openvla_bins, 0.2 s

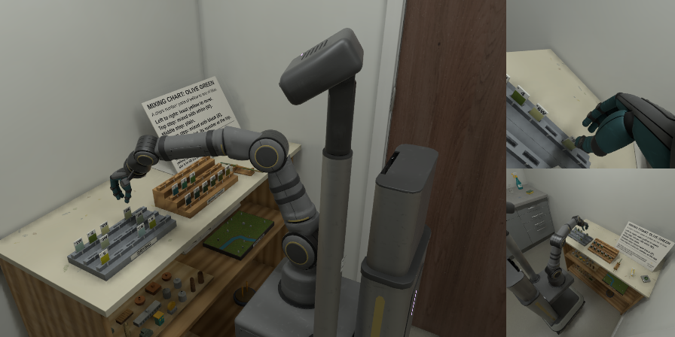R -375 84 1190, -6 85 52, -83 -33 45, 16, tips 13 25 105, 17 54 105, 4 54 105. Base. Camera 1535, -3 -89 -46

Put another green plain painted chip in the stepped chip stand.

107 145 109 128 125 126 52 128 128 128 128 128 128 128 128 128 128 128 128
